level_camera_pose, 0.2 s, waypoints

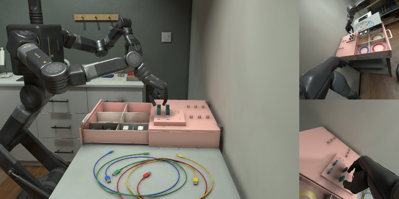R 42 365 1078, 6 100 0, 100 -6 -4, 14, tips 15 26 124, 15 68 126, 7 44 74, -10 40 66, -21 39 59. L -115 239 1584, 0 100 0, -53 0 85, 96, tips 15 12 123, 21 -106 124, 4 -106 125, -13 -107 122, -28 -104 102. Base. Camera 1324, 0 31 95, 100 0 0
R510591519506600500600494496014t500500500i500500500m500500500r500500500l500500500 L471560646500600500447500585096t500500500i500500500m500500500r500500500l500500500 B500500500

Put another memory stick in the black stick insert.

R510594520506600500600494495014
